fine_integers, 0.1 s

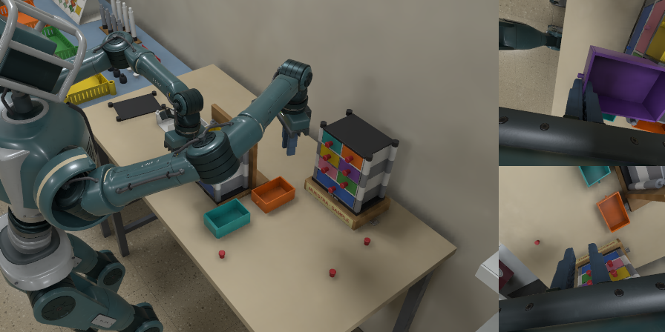R 543 -326 298, 0 0 -100, 31 95 0, 20. L 363 -106 166, -13 0 -99, 99 -1 -13, 2. Base. Camera -134 -1035 1088, 46 59 -66, 80 -60 2
54332,-32555,29783,5009,31013,54,2047,36276,-10576,16637,-21636,-21434,1400,213,0,0,0

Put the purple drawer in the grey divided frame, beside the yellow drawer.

54332,-32551,29783,5008,31015,55,2047,39141,-10638,15645,-21984,-21776,765,13,25,18,2
